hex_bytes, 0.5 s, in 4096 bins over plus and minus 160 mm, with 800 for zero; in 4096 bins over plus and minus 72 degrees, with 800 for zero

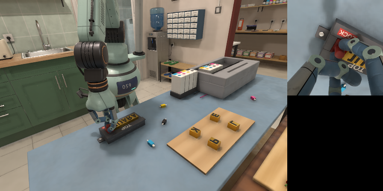R -154 326 419, -2 100 -1, 83 2 56, 23, tips 0 29 102, 15 7 148, -12 7 148. Base. Camera 371, -3 45 89, 100 7 0

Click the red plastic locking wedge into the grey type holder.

80F80B7C57F980F80CF1C8008008007537E37AF88F7E77BD800800800
